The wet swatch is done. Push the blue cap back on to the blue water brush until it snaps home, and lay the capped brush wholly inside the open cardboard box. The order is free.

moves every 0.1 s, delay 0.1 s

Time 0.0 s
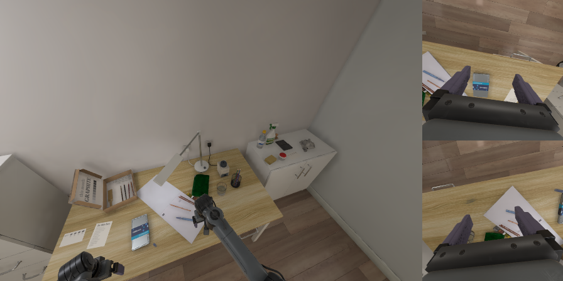C542 R490716322500600500405500468094e544654250 L389710267500600500405500468094e439661192

hold
R500502500 L500502500
R500507500e500507500 L500507500e500507500
R500514500e500515500 L500514500e500515500
R500520500e500520500 L500520499e500520500
R500524500e500520500 L500524500e501521500
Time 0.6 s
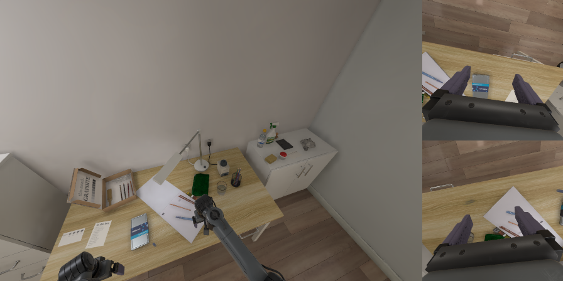C542 R490717322500600500405500468094e544652250 L389711267500600500405500468094e439660193

R500525500e500520500 L500525500e501521500
R500522500e500520500 L500522500e500520500
R500519500e500520500 L500520500e500520500
R500519500e500520500 L500519500e500520500
R500520500e500520500 L500519500e500520500
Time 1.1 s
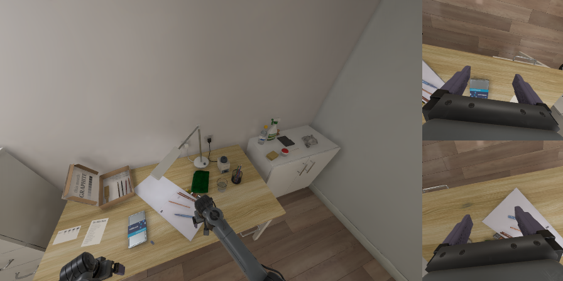C542 R490718322500600500405500468094e543652250 L389712267500600500405500468094e440660193

R500519500e500520500 L500519500e500520500
R500519500e500520500 L500520500e500520500
R500520500e500520500 L500520500e500520500
R500520500e500520500 L500520500e500520500
R500519500e500520500 L500519500e500520500
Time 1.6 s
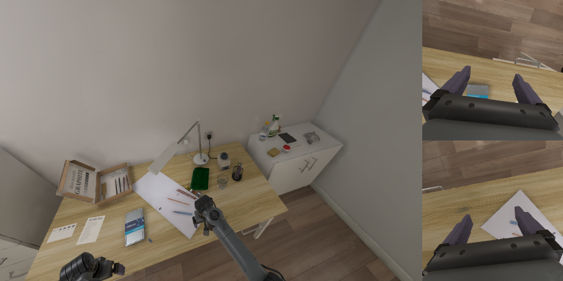C542 R490718322500600500405500468094e543652250 L389712267500600500405500468094e440660193

R500516500e500520500 L500516500e499520500
R500511500e501518500 L500511500e499517500
Re500509500
hold
hold
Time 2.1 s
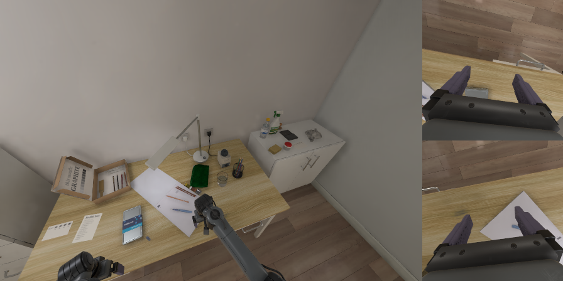C542 R490716322500600500405500468094e544654250 L389710267500600500405500468094e439661193

hold
hold
B501500500
B508502498
B521505495
B535509492
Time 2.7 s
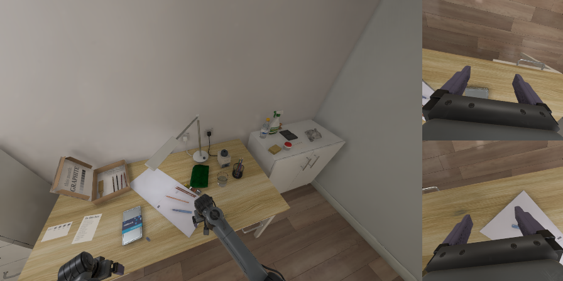C542 R490716321500600500405500468094e544653249 L390711267500600500405500468094e440660192

B546511489
L499499502 B554513487
B557513487
B556513487
B551512488
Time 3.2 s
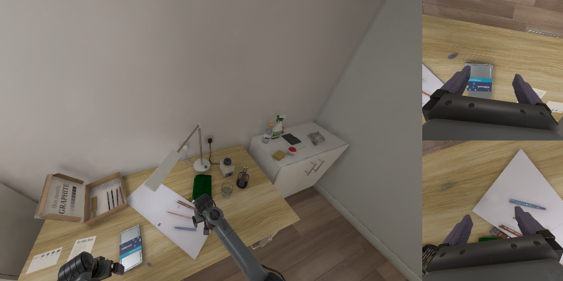C542 R489716322500600500405500468094e545654247 L389710268500600500405500468094e441661189

B543511490
B533508492
B520505495
hold
hold
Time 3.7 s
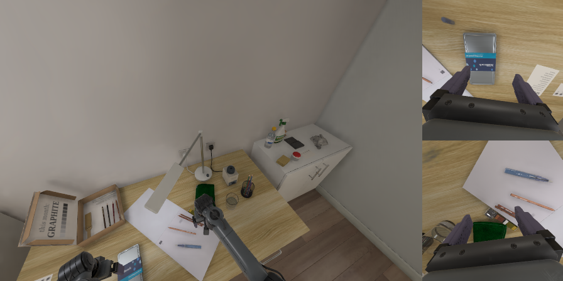C541 R489716323500600500405500468094e544654249 L389710268500600500405500468094e440661192

hold
hold
hold
hold
hold
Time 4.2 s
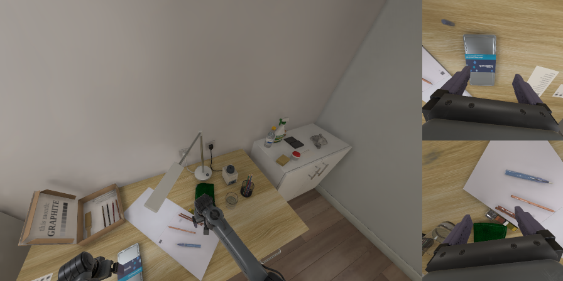C542 R490716322500600500405500468094e544654250 L389710267500600500405500468094e439661192

hold
R498500498500497500460 L503500500501499500460
R496500496500494500460 L506501499502498501460
R493501493500490500460 L511502498502496502460
R490501491500486500500 L515502498503495502500
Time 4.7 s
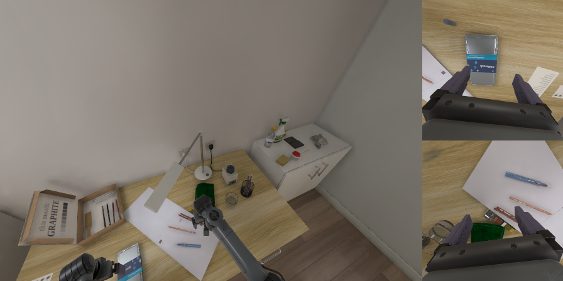C542 R488716321500600500407500462093e543654249 L391711267499600502406500466094e441661191

R487501489500483500460 L520502497505494503460
R487502488500481500463 L524502496506492504464
R487502487500481500500 L526503495507491504500
R486501488500481500500 L526503496507491504500
R486501488500481500500 L527503496507491504500
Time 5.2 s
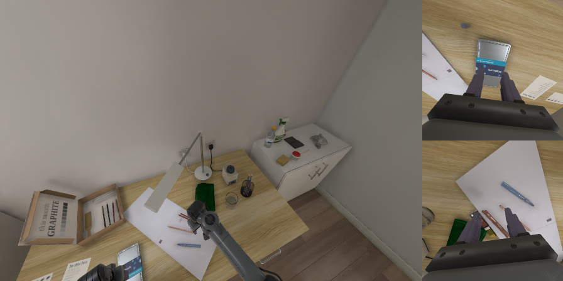C542 R481717315500600500425500434047e542654248 L404712265492599512412498453038e447662179

R487501488500481500500 L527503496507491504500
R487502488499481500500 L527503496507491504500
R486502488499482500500 L527502496507491505500
R486501489500482500500 L526502496507491504500
R486501488500481500500 L525502496506491503500
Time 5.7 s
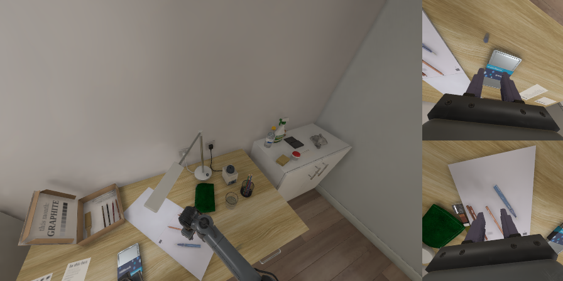C542 R474718308500600500454500411036e540653248 L419713263480595522422498438038e441660164

R487501488500481501500 L523503497505493503500
R487501489500482501500 L517503497505494503500
R488502489500483500500 L511506497503496502500
R490503491500486500500 L507508499
R494506495500491500500 L503508500500499500500
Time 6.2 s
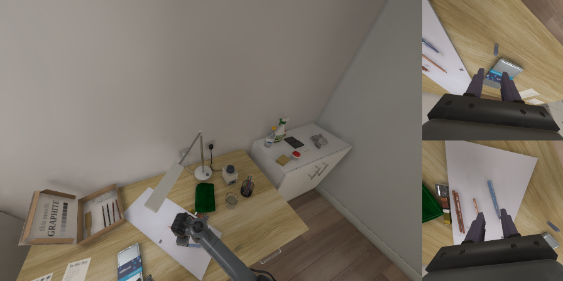C542 R467719302500600500487500401036e537652248 L428716261472592527430500429038e425656163

R497510497500495500500 L501506500
R499509499 L500504500
R500506500
L500501500
hold
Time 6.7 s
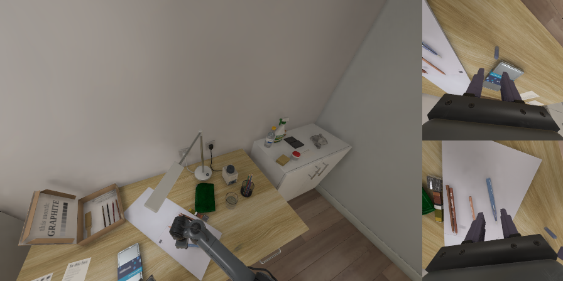C542 R465723301500600500494500400036e536651250 L428718261472592527430500428038e427657163

hold
hold
R500506500 L500506499
R499513500 L499514499
R499522500 L499524500
R498528500 L498530500
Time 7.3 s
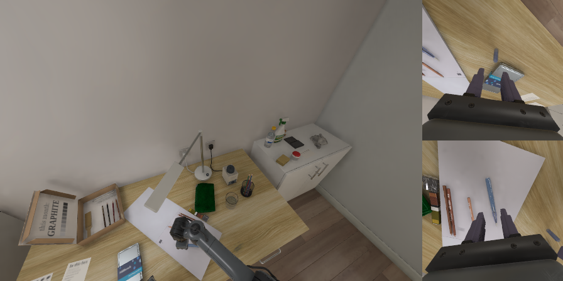C542 R465727301500600500494500400036e536651251 L428723261472592527430500428038e430657162

R499526500500501500500 L499529499
R499521499 L499523499
R499516500 L499517499
R499511500 L499512499
R499506500 L500506500
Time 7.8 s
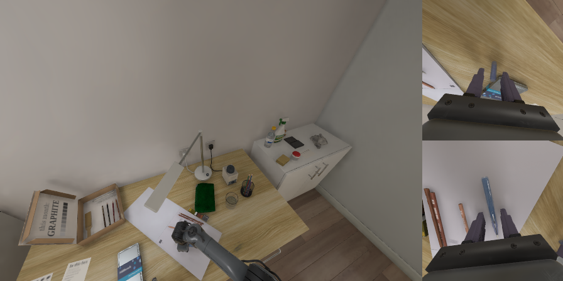C542 R465739301500600500493500400036e532647255 L427736260472592527430500428038e439659161

hold
hold
R500500500500500500473 L500500500500500500470
hold
hold
hold
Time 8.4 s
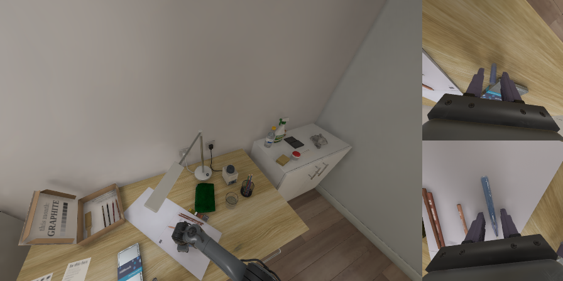C542 R464740301500600500493500400036e532647255 L427737260472592527430500428038e440659162

hold
hold
hold
hold
R500500500500500500496
R500500500500500500504
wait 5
R500493500 L500493500
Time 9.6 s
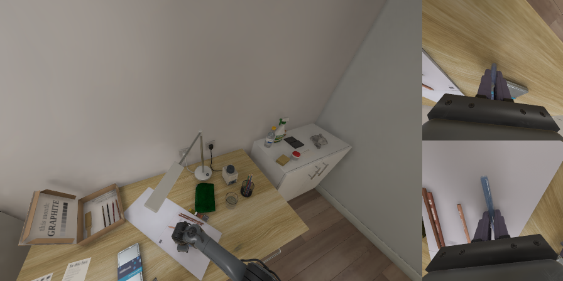C542 R464740301500600500493500400013e532647255 L427737260472592527430500428012e440659162

R500484500500499501500 L500484501501501500500
R499475499500497503500 L502474503503502498500
R499471499501495506500 L505467505505504496500
R500479498502492510500 L508470509509506495500
R500489497503490513500 L511478512512507493500
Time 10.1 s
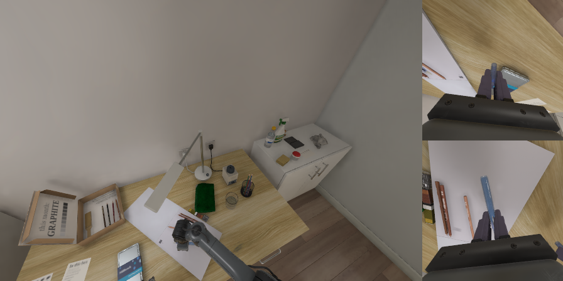C542 R464728300493600501499501400013e537651251 L429724262477591534427507432012e439658157

R501494496503489514500 L512483511514508492500
R500495496502489514500 L511483511514509492500
R499495496502489514500 L511483511514509492500
R499495496503489514500 L512483512514509492500
R500495496503489514500 L513483512514509492500
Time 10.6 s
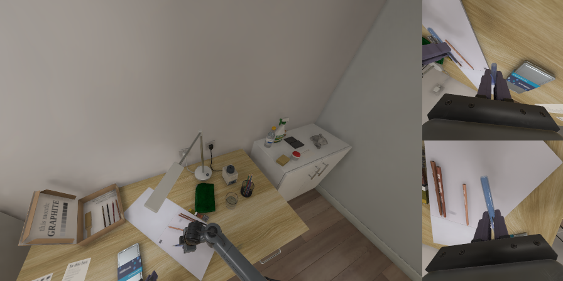C542 R464725298467594502518509402013e548657244 L435714269497581558421533449012e454655149

R499494495503488514500 L513482511514509492500
R499494495503488514500 L512482511514509492500
R499494495502489514500 L512482510513509492500
R500494496502489514500 L512482510513509492500
R500494496503489514500 L512482511514509492500
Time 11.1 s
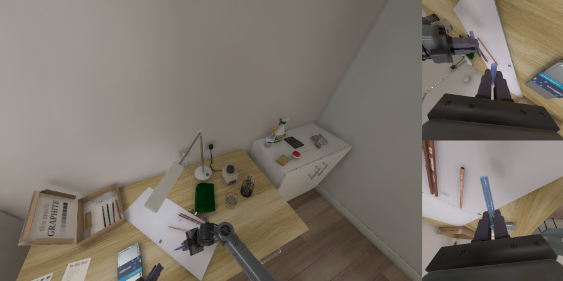C542 R464722295443582497535521409013e555659241 L442704274519562576421556474012e452655149

R501494496502490512500 L511484509512508493500
R501495496502492510500 L509488506509507494500
R499495496501494507500 L506493506507504496500
R496494495500497504500 L505499506504502498500
R495494495 L506503505
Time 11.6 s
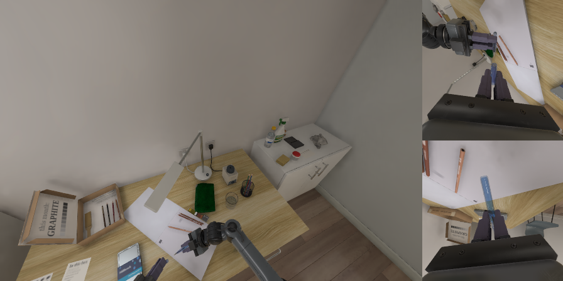C542 R463719293430570490544532416013e559659242 L447698279535545582426567495012e447656151

R495495495 L505505505
R497497497
hold
L500500500
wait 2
L502502503
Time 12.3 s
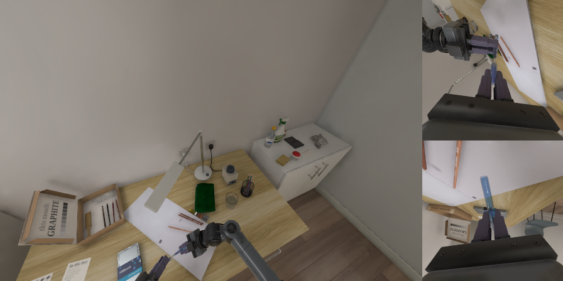C542 R462717291429570490544532416013e558659241 L448699280535545582426567495012e448657153

L504505506500501500500
L506507508
L506508508
L508509508
L508509508
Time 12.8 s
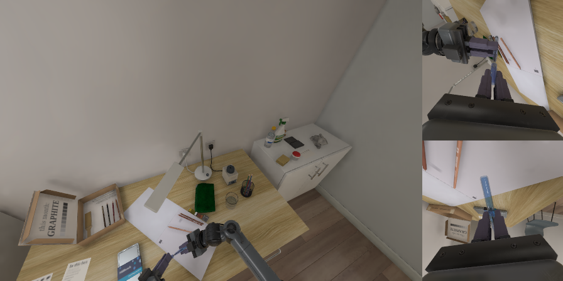C542 R462717291429570490544532416013e558659241 L451702283536545582426567496012e448658156

L508510508
L508509507
L507508507
L506508506
L506507506
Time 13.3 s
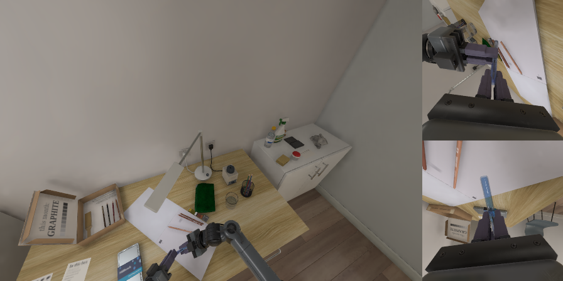C542 R462717292429570490543532416013e558659241 L455707288536544582426567496012e450659160

L508509507
R496496496500498502500 L509510508
L509510508
L507509507
hold
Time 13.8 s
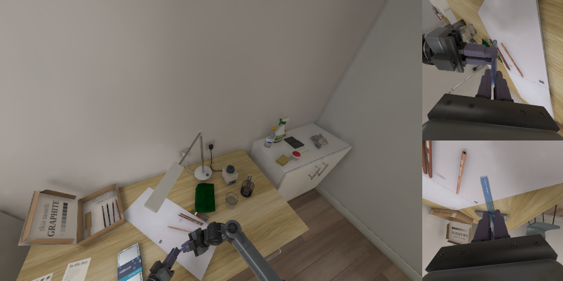C542 R464719294431572492543532416013e559659241 L457709290536544582426567496012e451660162

L506507505
hold
hold
L508509507
L510511509
L511513510
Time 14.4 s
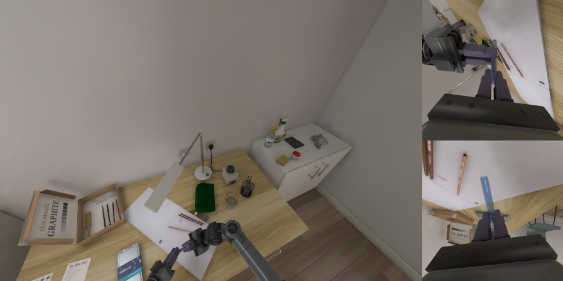C542 R465719294432573493543532415013e559659241 L457710290536544582426567496012e451660163

R488489489 L510513510
L510512509
hold
L509511508
hold
L508510507
L506507505
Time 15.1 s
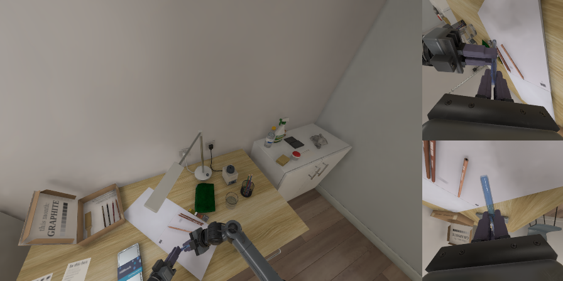C542 R465720295432573494542532415013e560659241 L458711291537544582426568497012e451660164

L502503501
L498498498
L496495495
L495494495
L495494495499500500500
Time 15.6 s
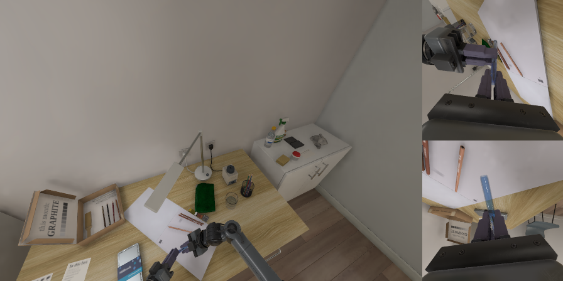C542 R463718292430571491544532416013e559659241 L456708288536544582426567496012e450659161

L497496497
hold
hold
L499498499500500500521
hold
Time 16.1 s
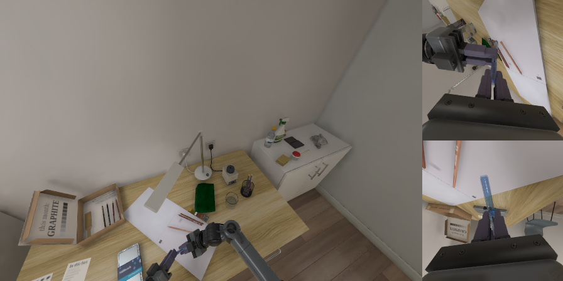C542 R462716291429569490544533416013e558659241 L455707287535545582426567495012e450659160

hold
hold
hold
hold
L498498498
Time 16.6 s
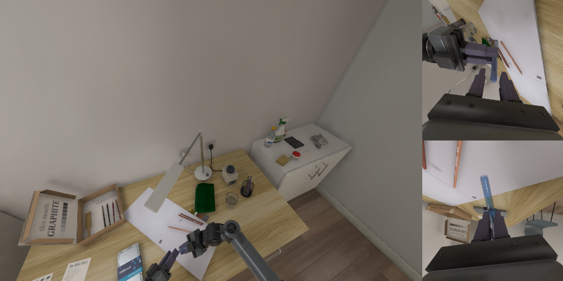C542 R462717291429570490544533416013e558659241 L455706287535545582426567495033e450659159

L494494494
R501499499500501500500 L489488488499500500500
R502498498499503499500 L485482481497500501500
R505496497497507499500 L488488479492500503500
R508494495496510498500 L496500484487500506500
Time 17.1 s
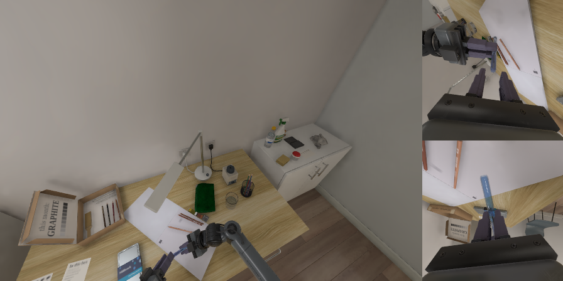C542 R462716291429570491543532415013e559659240 L450701282535547581425566494033e448658155

R511492494495513497500 L504508488485500507500
R512491493494515497500 L506509490486500506500
R512491491494516497500e503503468 L504507492489500505500
R512491491494516497500 L502505495492500503500
R513490492493516497500 L501503497495500502500
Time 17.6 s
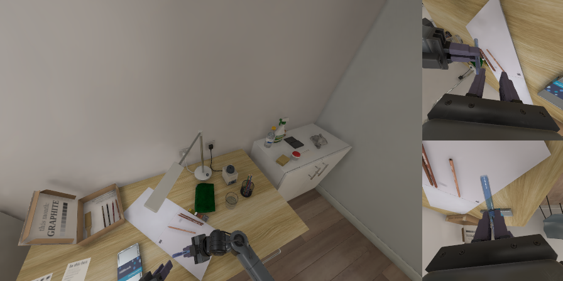C542 R468712287432573501521521405013e562662226 L450704275528569567419554479033e446657153

R513490492493516497500
R514491492494516497500
R513491491494516497500
R513490491494516497500
R513490491494516497500
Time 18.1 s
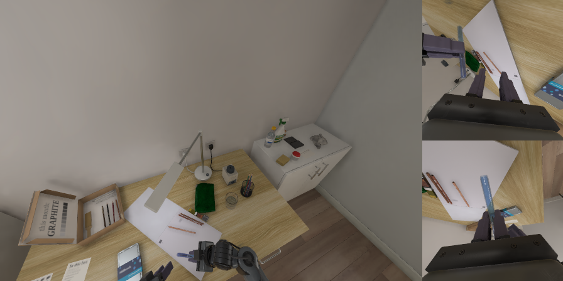C542 R476707283438578512491508401013e564661210 L451705274527572564418552477033e446657154

R514491491493516497500
R513491491493516497500
R513491492494516496500
R514491491494516496500
R514491491494516497500
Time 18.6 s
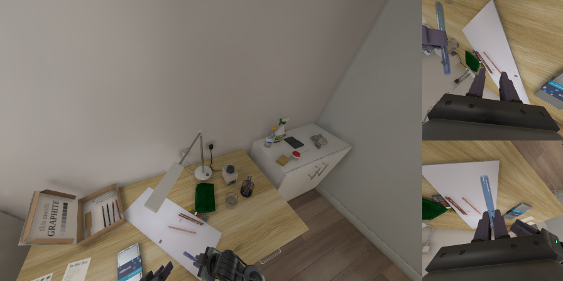C542 R483701278449583520461498408013e567659198 L451705274527572564418552477033e446657154

R514491491494516497500
R514491491494516497500
R514490490494516497500
R513491491494515497500
R512492492494514497500
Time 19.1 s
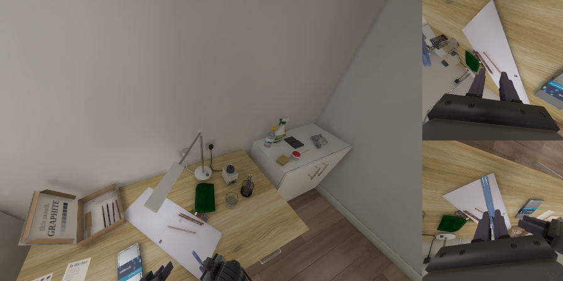C542 R491696272460589524434491425013e580658200 L451705274527572564418552477033e446657154

R509493494495511498500
R506496495497507498500
R503498497498504499500
hold
R500500499
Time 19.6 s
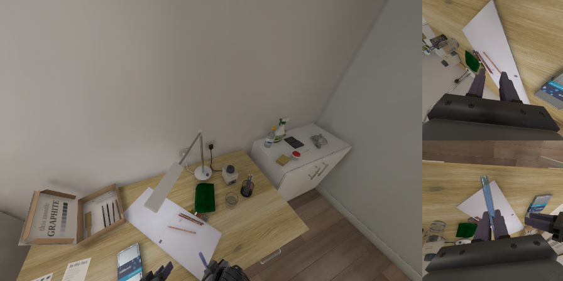C542 R496693269468592523421488439013e588658208 L451705274527572564418552477033e446657154

hold
hold
hold
hold
B503503505
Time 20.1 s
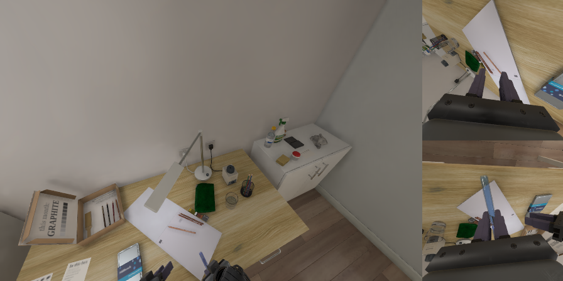C542 R496693269468592523421488439013e588658207 L451705274527572564418552477033e446657154

B508508514
B514514525
B519521535
B525526544
R498500500 B529531552
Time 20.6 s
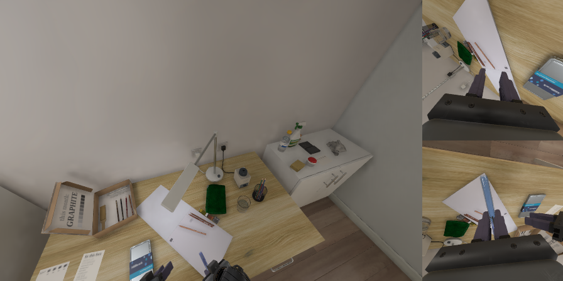C542 R496693269468592523421488439013e590658205 L451705274527572564418552477033e447657154

B533535559
B536539565
B538543571
B540545575
B541547577
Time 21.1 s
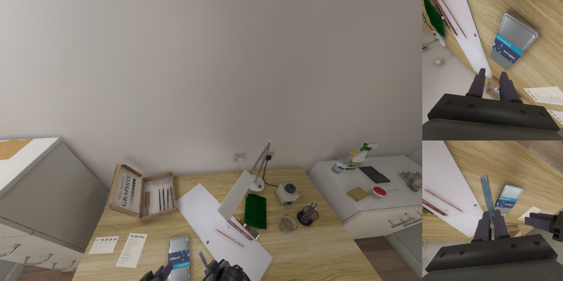C542 R496693269468592523421488439013e591658204 L451705274527572564418552477033e448657154

B542547578
B542547578
B541546576
B539545573
B537542569
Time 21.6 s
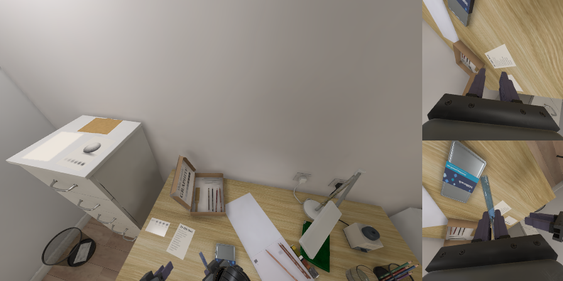C541 R496693269468592523421488439013e591658204 L451704274527572564418552477033e448657154

B534538564
B531534557
B527529550
B523524541
B518518532
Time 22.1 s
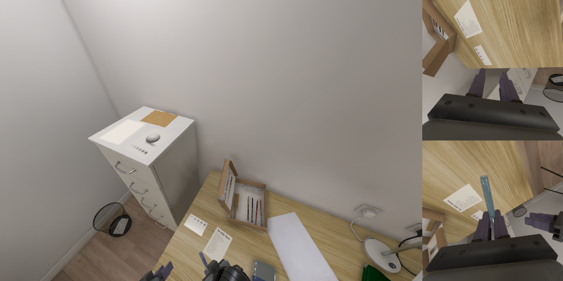C542 R495693269468592523421488439013e590658205 L450704274527572564418552477033e447657154

B513513522
B507507512
hold
hold
hold
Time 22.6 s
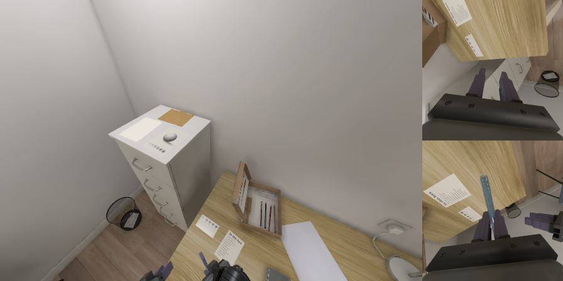C542 R496693269468592523421488439013e588658208 L451705274527572564418552477033e446657154

hold
hold
hold
hold
R506501504499502500500
R512503510498505499500
